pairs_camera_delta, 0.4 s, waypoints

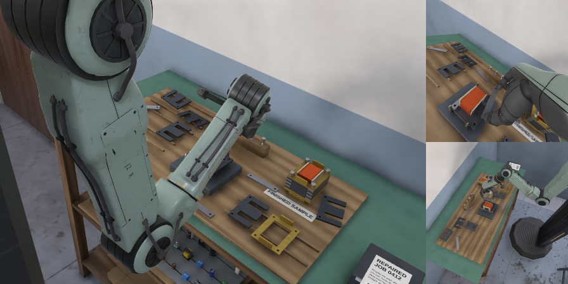R 44 -3 1036, -29 70 65, 44 -50 74, 47, tips 19 11 149, 19 99 150, 8 54 76, -14 52 68. Base. Camera 744, 9 -80 -59

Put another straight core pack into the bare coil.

position x=+1 y=+44 z=+0 rotation rx=-1.0 ry=+11.5 rz=+8.9 grip=-15 thumb thumb_x=+2 thumb_y=+30 thumb_z=-4 index index_x=+3 index_y=-29 index_z=-4 middle middle_x=+0 middle_y=+0 middle_z=+0 ring ring_x=+0 ring_y=+0 ring_z=+0
